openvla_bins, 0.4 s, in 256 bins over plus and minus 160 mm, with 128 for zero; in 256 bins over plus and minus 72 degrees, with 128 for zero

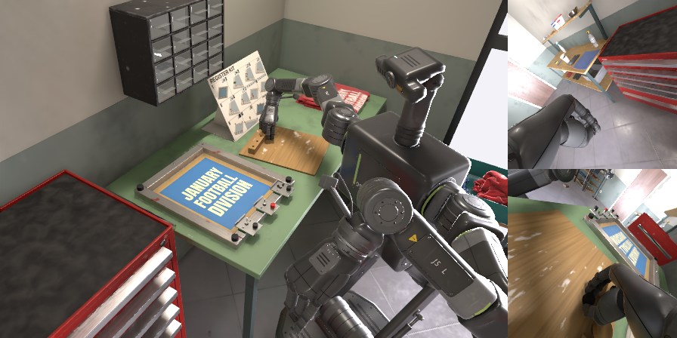R 78 -152 1747, -5 79 61, -22 59 -78, 17, tips 15 29 125, 24 61 126, 6 62 125, -10 40 65, -22 39 59. L 82 225 651, -5 79 61, 87 -27 41, 0, tips 13 -49 121, 21 -45 123, 5 -50 125, -12 -51 122, -28 -88 110. Base. Camera 975, 5 -79 -61

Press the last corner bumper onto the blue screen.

95 109 95 128 138 136 3 129 132 127 128 125 127 128 125 127 128 128 126 129 128 125 128 128 128 128 128 128 2 128 128 128 128 128 128 128 128 128 128 128 128 128 128 128 128 128 128
